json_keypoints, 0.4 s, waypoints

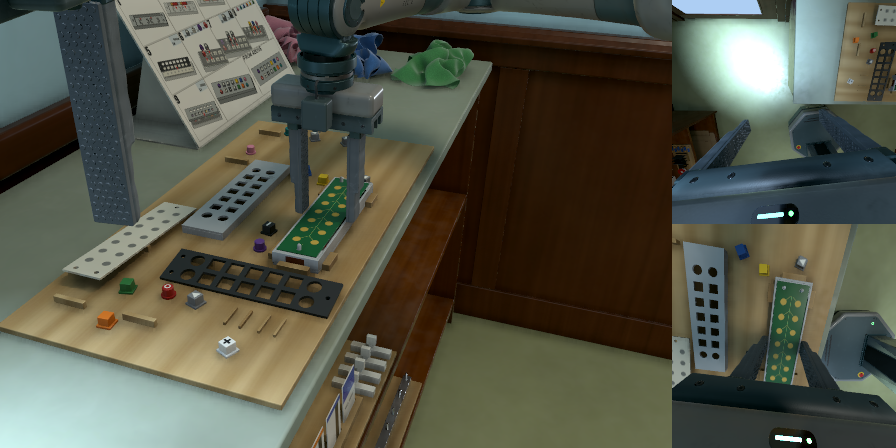R 515 -271 39, -1 0 -100, -99 15 1, 60. L 540 260 283, 0 0 -100, 0 -100 0, 128. Base. Camera 358 489 459, 16 -85 -50, -98 -19 1
{"right": {"points": [515.6, -270.8, 159.3, 554.2, -277.0, 39.1, 475.6, -264.9, 39.5]}, "left": {"points": [540.2, 260.0, 403.4, 540.0, 186.1, 283.3, 539.9, 334.1, 283.5]}, "base": [0.0, 0.0, 0.000]}

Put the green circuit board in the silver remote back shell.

{"right": {"points": [515.3, -271.3, 175.8, 553.9, -277.4, 55.7, 475.7, -265.3, 56.0]}, "left": {"points": [540.2, 260.0, 403.3, 540.0, 186.0, 283.3, 539.9, 334.0, 283.3]}, "base": [0.1, 0.1, 0.000]}
